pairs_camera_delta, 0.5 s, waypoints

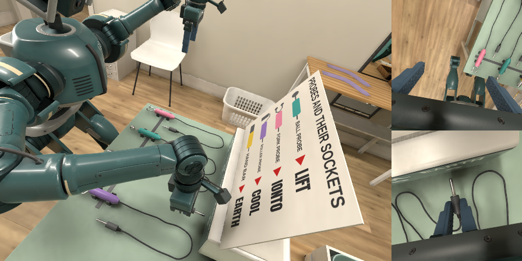R -19 202 525, -2 74 67, -31 63 -71, 14. L -24 -320 726, -20 69 70, -22 67 -71, 110. Base. Camera 572, 20 -69 -70

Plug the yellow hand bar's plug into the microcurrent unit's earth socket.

R: position x=+1 y=+3 z=-3 rotation rx=-0.1 ry=+0.1 rz=+0.0 grip=-14 | L: position x=+0 y=+0 z=+0 | base forward=+0 left=+0 turn_left=+0.0
